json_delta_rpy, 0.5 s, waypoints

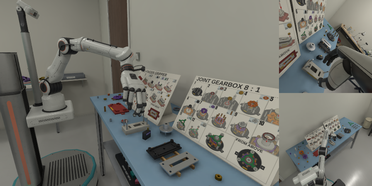R 447 -619 108, -16 1 -99, 2 -100 -2, 65, tips 22 24 177, 34 110 178, 9 109 178, -14 58 94, -30 55 85. Base. Camera 160 -1260 387, 43 86 -26, 89 -45 -1

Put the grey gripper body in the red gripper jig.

{"arm": {"position": {"x": 1.5, "y": -8.9, "z": -21.5}, "rotation": {"roll": -1.1, "pitch": 0.9, "yaw": -2.5}, "grip": 0.48, "thumb": {"thumb_x": 0.1, "thumb_y": -0.5, "thumb_z": 0.0}, "index": {"index_x": 0.0, "index_y": 0.2, "index_z": 0.0}, "middle": {"middle_x": 0.0, "middle_y": 0.1, "middle_z": 0.1}, "ring": {"ring_x": 0.0, "ring_y": 0.1, "ring_z": 0.0}, "little": {"little_x": 0.3, "little_y": 0.0, "little_z": 0.2}}}
